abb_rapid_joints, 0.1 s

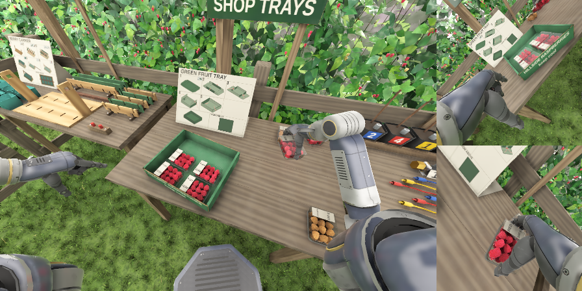R joints 68 48 -54 107 41 -92 11, 482 -351 120, 0 0 -100, 100 -6 0, 96, tips 15 -15 122, 21 111 121, 4 108 125, -12 109 120, -28 104 103. L joints 104 84 -83 100 121 -69 -54, 377 387 163, 10 -10 -99, -70 70 -14, 72, tips 15 12 123, 15 -105 124, 6 -44 75, -10 -40 67, -22 -39 60. Torso joints 521. Base. Head -6 49. Camera 110 -7 580, 66 -7 -75, -10 -100 0
T_ROB_R: MoveAbsJ [67.9,47.9,-53.6,107.3,41.1,-92.2,11.0], vmax, fine, tool0;
T_ROB_R: g_MoveTo 96.0;
T_ROB_R: Set_thumb [14.7,-14.7,121.6];
T_ROB_R: Set_index [21.5,110.5,121.0];
T_ROB_R: Set_middle [4.0,108.2,125.2];
T_ROB_R: Set_ring [-12.3,109.1,120.2];
T_ROB_R: Set_little [-28.2,103.6,102.7];
T_ROB_L: MoveAbsJ [104.0,84.4,-82.9,100.3,120.9,-69.0,-53.8], vmax, fine, tool0;
T_ROB_L: g_MoveTo 71.8;
T_ROB_L: Set_thumb [15.0,12.1,122.9];
T_ROB_L: Set_index [15.0,-105.4,123.8];
T_ROB_L: Set_middle [6.1,-44.0,74.5];
T_ROB_L: Set_ring [-10.0,-40.4,66.5];
T_ROB_L: Set_little [-21.6,-39.1,59.6];
Set_torso [520.8];
Set_base [0.0,0.0,0.0];
Set_head [-5.7,48.6];

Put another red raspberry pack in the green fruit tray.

T_ROB_R: MoveAbsJ [61.9,48.7,-54.8,107.4,42.3,-91.5,11.6], vmax, fine, tool0;
T_ROB_R: g_MoveTo 94.0;
T_ROB_R: Set_thumb [12.9,-8.4,122.8];
T_ROB_R: Set_index [21.2,107.0,122.3];
T_ROB_R: Set_middle [4.5,100.7,126.5];
T_ROB_R: Set_ring [-11.8,105.4,121.2];
T_ROB_R: Set_little [-28.1,103.5,102.5];
T_ROB_L: MoveAbsJ [104.1,84.3,-82.9,100.3,120.8,-69.0,-53.8], vmax, fine, tool0;
T_ROB_L: g_MoveTo 72.1;
T_ROB_L: Set_thumb [15.1,12.1,122.9];
T_ROB_L: Set_index [15.0,-105.1,123.9];
T_ROB_L: Set_middle [6.1,-43.9,75.1];
T_ROB_L: Set_ring [-10.0,-40.6,66.5];
T_ROB_L: Set_little [-21.1,-39.0,58.9];
Set_base [0.0,0.1,0.0];
Set_head [-5.8,48.6];
